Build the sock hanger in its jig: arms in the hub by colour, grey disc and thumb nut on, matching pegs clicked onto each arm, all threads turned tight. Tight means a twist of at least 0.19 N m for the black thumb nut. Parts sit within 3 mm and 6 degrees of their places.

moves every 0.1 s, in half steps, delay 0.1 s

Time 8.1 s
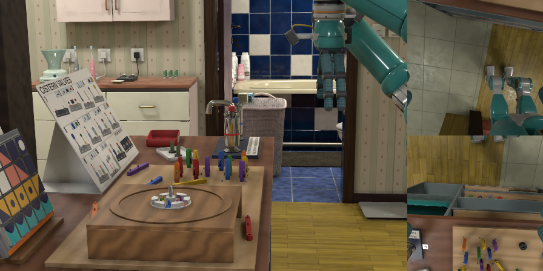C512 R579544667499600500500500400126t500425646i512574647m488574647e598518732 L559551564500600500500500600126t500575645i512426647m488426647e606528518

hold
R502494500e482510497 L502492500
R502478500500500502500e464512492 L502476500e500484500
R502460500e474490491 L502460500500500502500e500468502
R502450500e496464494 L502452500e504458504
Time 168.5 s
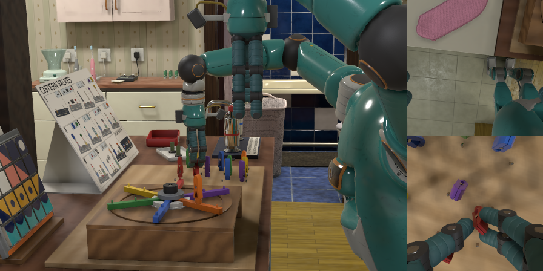C512 R492604658500600500528500404005t500490646i512513648m488511647e561539688 L516540486500600500505500600126t500575645i512426647m488426647e555518434

R500494500m500495500
R500486500t500505498i500496499m500498499
R500472500t500511496i500492497m500496497
R500464500t500514494i500489496m500493496
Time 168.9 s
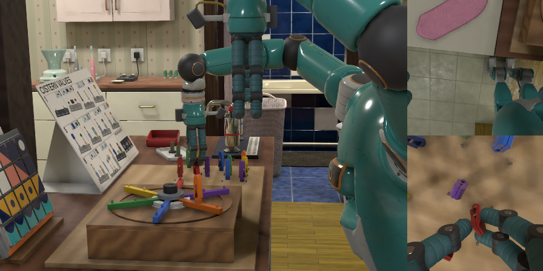C512 R492603658500600500528500404004t500489645i512513647m488506647e561539688 L516540486500600500505500600126t500575645i512426647m488426647e555518434

R500462500i500488495
R500466500
R500480500i500487495
R500492500
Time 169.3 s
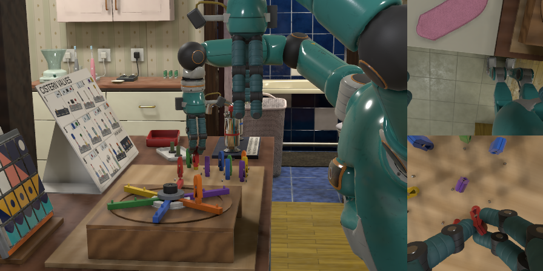C512 R492595658500600500528500404000t500492644i512512647m488504645e561538688 L516540486500600500505500600126t500575645i512426647m488426647e556518434

Rt500512495i500486495
hold
R500498496t500513494i500485494m500494498
R499486476498508500500i500484493e492488492
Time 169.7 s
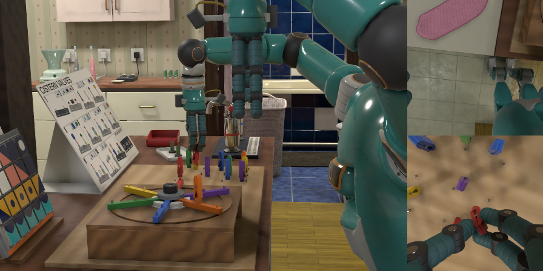C512 R492594658500600500528500404000t500492645i512513647m488504645e561538688 L516540486500600500505500600126t500575645i512426647m488426647e555518434

R496474448498518500500t500513493m500493497
R494468418498526500500t500514493i500483493
R494470398496534500500
R493472388496536500500i500482492
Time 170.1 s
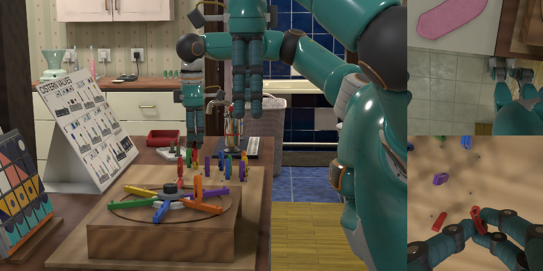C512 R491590648500600499516499401000t500493645i512513647m488503645e557535685 L516540486500600500505500600126t500575645i512426647m488426647e555518434

R493474386496536500500
R493478384496538500500t500514493m500495498e444474454
R493480384496538500500e444470446
R493480386496538500500e446474444
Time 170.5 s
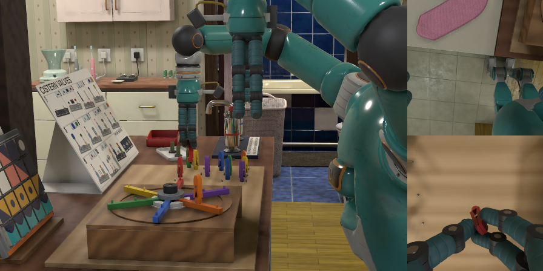C512 R490584624499600496489496401000t500493645i512513647m488503645e545531677 L516539486500600500505500600126t500575645i512426647m488426647e555518434

R493484388496538500500e447478440
R493484386496538502500e449474432
R495488384496538502500e451476428
R493490386496536504500e455478424
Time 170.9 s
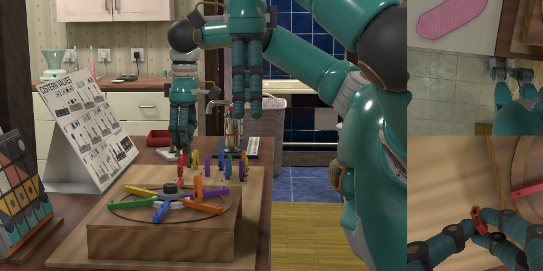C512 R489581599498600494462494408000t500493645i512513647m488503645e534525663 L516540486500600500505500600126t500575645i512426647m488426647e555518434

R493498396496534502500e461482426
R495510422496526502500e471490441
R498516452498516502500
R499512480498508502500
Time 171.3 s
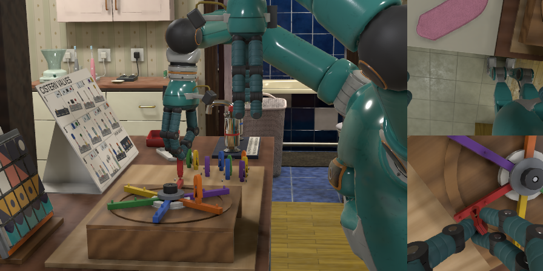C512 R487580577495600493441491419000t500493645i512513647m488503645e525521648 L516540486500600500505500600126t500575645i512426647m488426647e555518434

R500504494
Ri500481492m500496499
hold
hold
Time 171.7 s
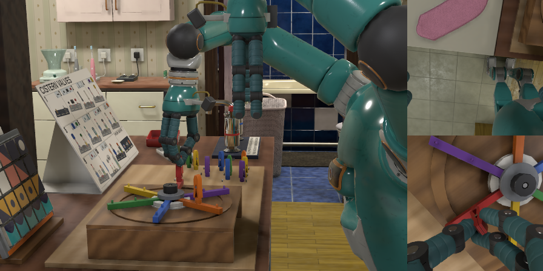C512 R487582574493600493439490422000t500493645i512512647m488503645e524522646 L516540486500600500505500600126t500575645i512426647m488426647e555518434

R494500504498494498500
R490500506496490498500
R492502504
hold
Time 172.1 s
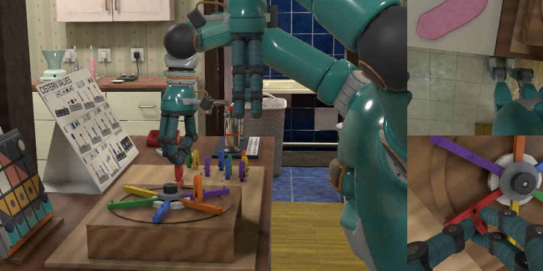C512 R486582575494599491442489420000t500493645i512512647m488503645e524523647 L516540486500600501505500600126t500575645i512426647m488426647e555518434

R500504500500498500500
R500506500
R500508500
R500510500i500481491m500497498
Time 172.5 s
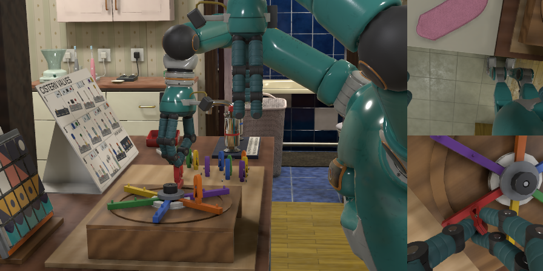C512 R486583575495599490443489419000t500493645i512512647m488503645e524523648 L516540486500600501505500600126t500575645i512426647m488426647e555518434

R500512500
R500516500t500516492i500479490m500496498
R500522500
R498526500
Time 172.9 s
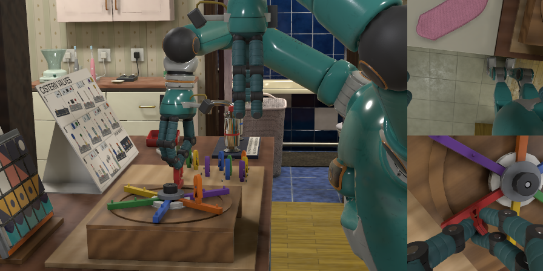C512 R486584575494599490443489419000t500493644i512512647m488502645e523524648 L516539486500600501505500600126t500575645i512426647m488426647e555518434

R498524500
Rt500516492i500483493m500491495
R498512502
R498506502
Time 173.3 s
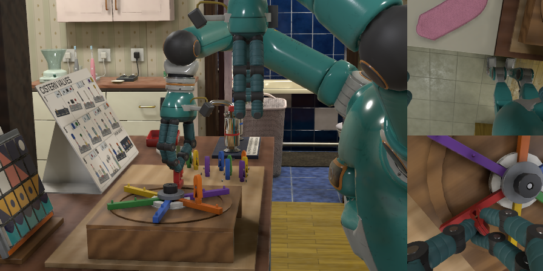C512 R486585575494599490443488419000t500494644i512513647m488502644e523525648 L516540486500600500505500600126t500575645i512426647m488426647e555518434

R498502502
R500500502
hold
R500500500
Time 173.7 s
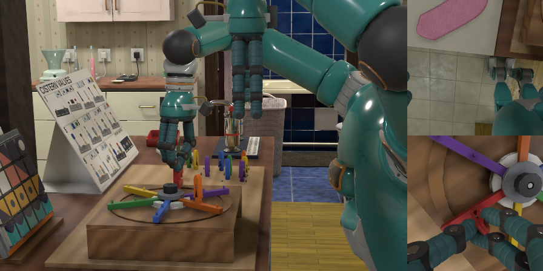C512 R486585575495599490443489419000t500494644i512514647m488501644e523525648 L516540486500600501505499600126t500575645i512426647m488426647e555518434

Rt500510495i500486495m500496498
hold
R498500500500502500500
R498502502500510500500
R500502502500516500500
R500500502502512502500
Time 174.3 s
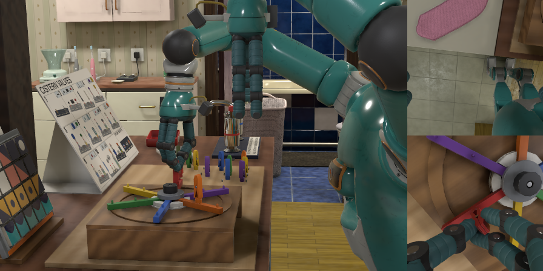C512 R486585575495599490440489421000t500494644i512514647m488501644e523524648 L516540486500600501505500600126t500575645i512426647m488426647e555518434

Rt500510495
R500502500500500500500
hold
Rt500508496i500489496m500497498
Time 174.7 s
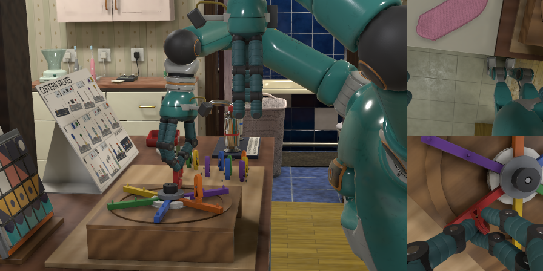C512 R486585575493599491436489424000t500494644i512514647m488501644e523524648 L516540486500600500505500600126t500575645i512426647m488426647e555518434

R500506500t500503499i500496499m500499500
R500510500t500499500i500501500m500501500
R500512500t500498500i500502500m500502500
Rt500497500i500503500m500504500e502496500
R500504500t500496500i500503499m500505500
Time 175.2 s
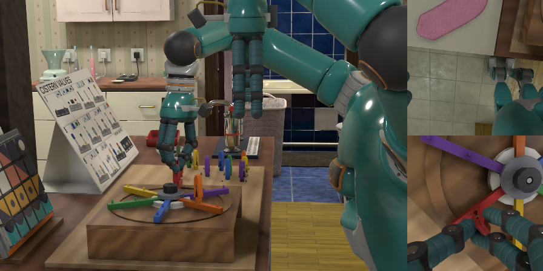C512 R486586575493599491436489424000t500492644i512516648m488502644e523525648 L516540486500600500505500600126t500575645i512426647m488426647e555518434

R500492500t500485501i500511499m500519502
R500466500t500482501i500514499m500527502
R500444502i500509500m500519502
R503450520500502500500i500502500m500509501
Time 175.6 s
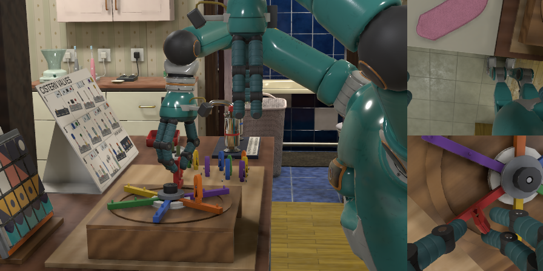C512 R486583575494599491437489423025t500480645i512525647m488518646e524523648 L516540486500600500505500600126t500575645i512426647m488426647e555518434

R508472544502504498500t500497500
R513494579502504498500e537500558
R519508607502504498500e552508580
R521516623504506496500e558518586
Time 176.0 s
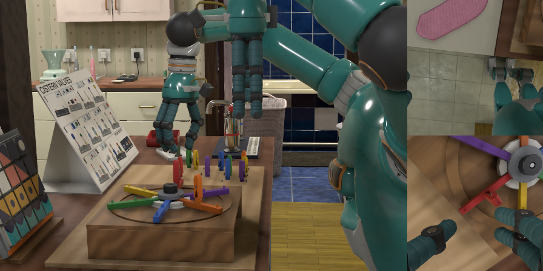C512 R487577585494599492435490425038t500472645i512528647m488527647e529521654 L516540486500600501505499600126t500575645i512426647m488426647e555518434

R521520625504506496500e560524579
R519522623504506496500e565526575
R519524623504506498500e567528567
R519528623504506498500e569530561
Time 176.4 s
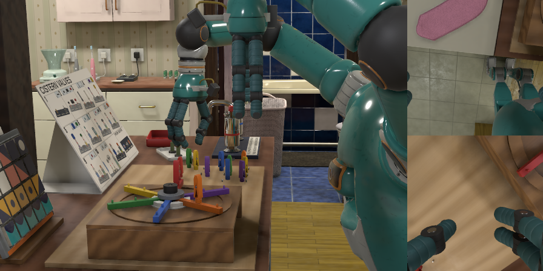C512 R492580611496600494432493427038t500472645i512527647m488527647e543526672 L516540486500600501505499600126t500575645i512426647m488426647e555518434

R521528623504506496500e568528553
R521530623506506496500e568526545
R519532621504506498500
R519536617504506496500
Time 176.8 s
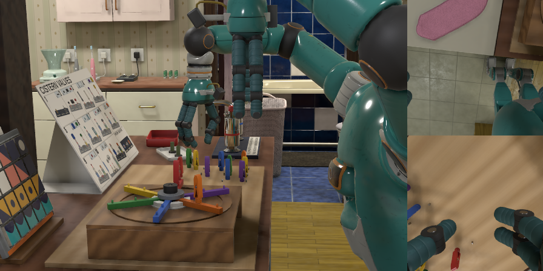C512 R496586638498600497428496431038t500472645i512527647m488527647e558532684 L516539486500600501505499600126t500575645i512426647m488426647e556518434

R519536611504506496500
R514534587504506498500
R509530560
R505520528
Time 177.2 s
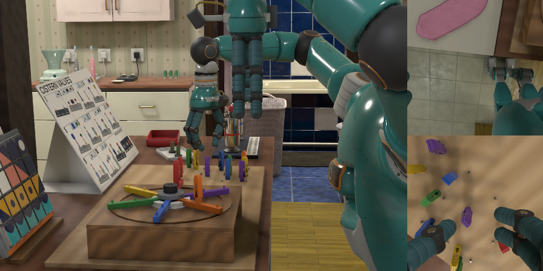C512 R500594661500600499425499434038t500472645i512527647m488527647e570537690 L516540486500600501505499600126t500575645i512426647m488426647e555518434

R500508508
hold
hold
R500508500500502500500t500504500i500496500m500496500
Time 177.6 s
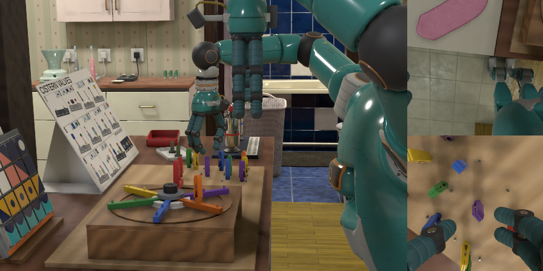C512 R500597665500600500425500434038t500472645i512527647m488527647e572538690 L516540486500600501505499600126t500575645i512426647m488426647e555518434

R500520500500504500500t500505500i500495500m500495500
R500528500i500495500m500495500
R498528500500502500500t500505500i500495500m500495500
R500524500t500505500i500495500m500495500
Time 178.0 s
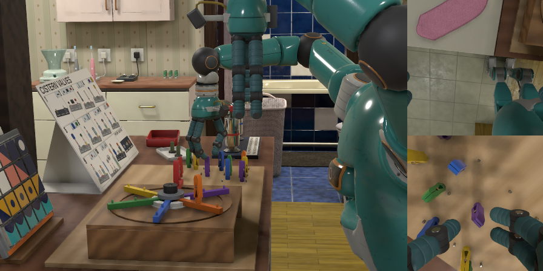C512 R500601665500600500424500435029t500477645i512523647m488523647e571538691 L516540486500600500505500600126t500575645i512426647m488426647e555518434

R500518500500502500500t500505500i500495500m500495500
R500510500t500505500i500495500m500495500
R500506500t500505500i500495500m500495500
Rt500505500i500495500m500495500
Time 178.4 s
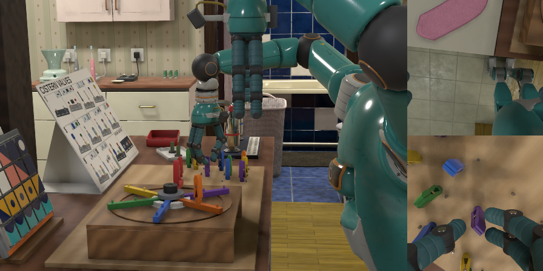C512 R500604665500600500423500436017t500483645i512517647m488517647e571539691 L516540486500600500505500600126t500575645i512426647m488426647e555518434

Rt500505500i500495500m500495500
Rt500505500i500495500m500495500
Rt500505500i500495500m500495500
Rt500500501i500499500m500495500
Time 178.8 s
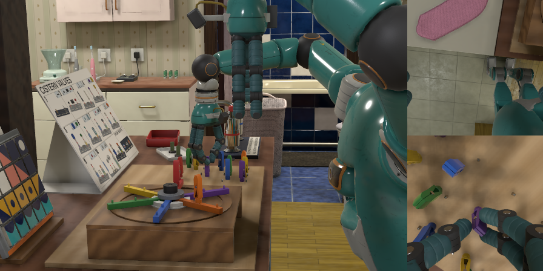C512 R500605665500600500423500436006t500488646i512512647m488511647e571539691 L516540486500600500505500600126t500575645i512426647m488426647e555518434

Rt500499500m500494500
Rt500505498i500495498m500497499
R500498500t500513494i500490496m500494496
R500494500t500516492i500488495m500493495
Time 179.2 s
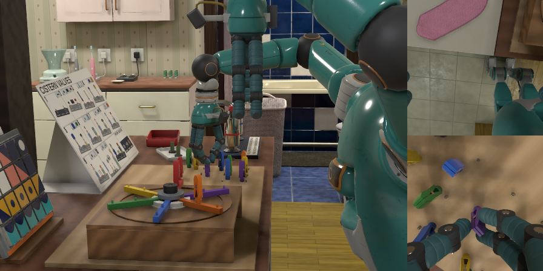C512 R500604665500600500423500436004t500488646i512511647m488508647e571539691 L516540486500600500505500600126t500575645i512426647m488426647e555518434

R500486500t500514493m500492496
R500474500t500513494i500488495
R500464500i500487495
R500460500
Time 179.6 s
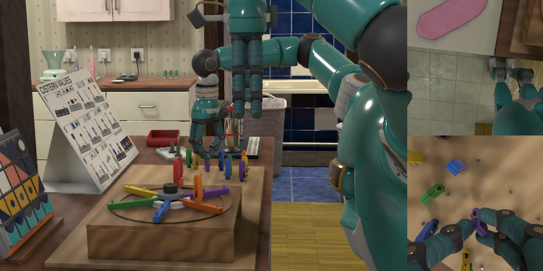C512 R500600665500600500423500436002t500491645i512511647m488508646e571539691 L516540486500600500505500600126t500575645i512426647m488426647e555518434

R500466500
R500480500
hold
hold
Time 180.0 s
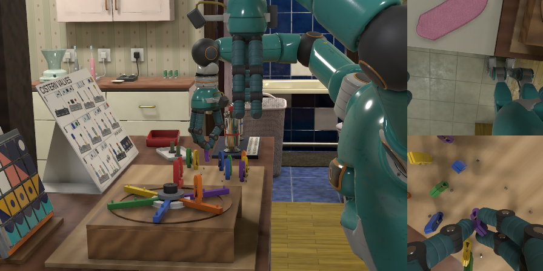C512 R500594665500600500423500436001t500491645i512511647m488508646e572538690 L516540486500600500505500600126t500575645i512426647m488426647e555518434

hold
R499486476500506500500
R500474446500514500500
R500470414498522500500
R499472390498528500500e457476480
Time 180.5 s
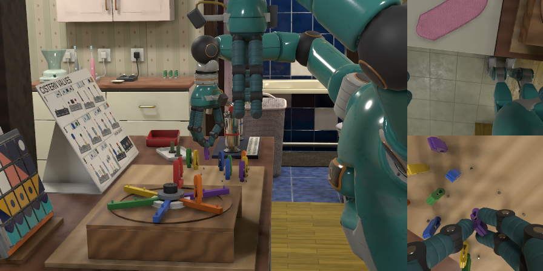C512 R500592660500600500420499440001t500491645i512511647m488508646e570537690 L516540486500600500505500600126t500575645i512426647m488426647e555518434

R499474380498530502500e451470474
R501476378498530502500e447468468
R501478378496530502500
R501480378496530502500
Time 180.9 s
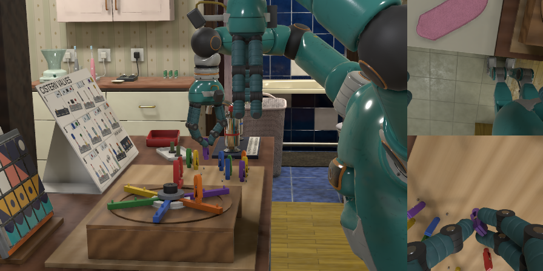C512 R500586635498600498409498458001t500491645i512511647m488508646e559531684 L516540486500600500505500600126t500575645i512426647m488426647e555518434

R501482378496532502500
R501484378496532502500
R499484378496530502500t500513494i500486494e437462429
R499486378498530504500t500514493i500485493m500491496e440458419
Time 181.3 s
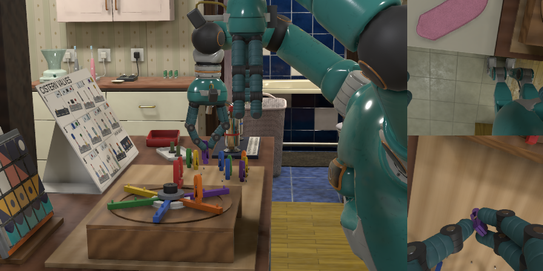C512 R501582609496600497402496480001t500491645i512511647m488508646e544525673 L516540486500600500505500600126t500575645i512426647m488426647e555518434

R501488378498532504500t500515493i500484493e444462410
R501490378496532502500e448468406
R499492380496530502500t500516493m500490496e454472402
R499498388498528504500e464474401
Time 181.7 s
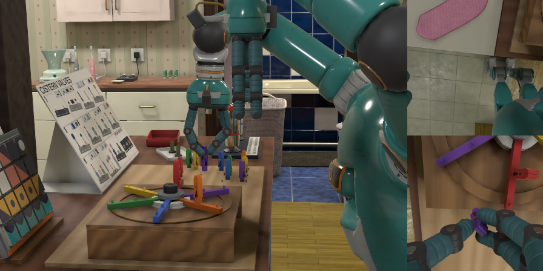C512 R501580582494600497400494503001t500491645i512511647m488507646e532517654 L516540486500600500505500600126t500575645i512426647m488426647e555518434

R500510418498522504500t500516492i500483492
R500516450498512502500t500517491i500482492m500489495
R501512478498506500500
hold
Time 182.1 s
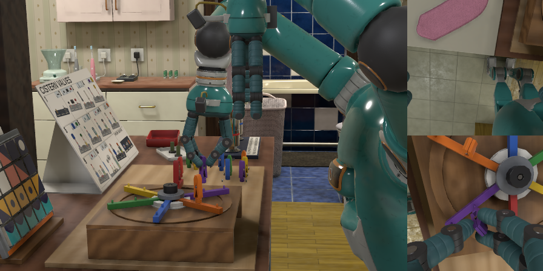C512 R501581563491600497402492519001t500491645i512511647m488507646e526513637 L516540486500600500505500600126t500575645i512426647m488426647e555518434

Rt500512494i500486493m500493497
Ri500486494
hold
R498500502500496500500
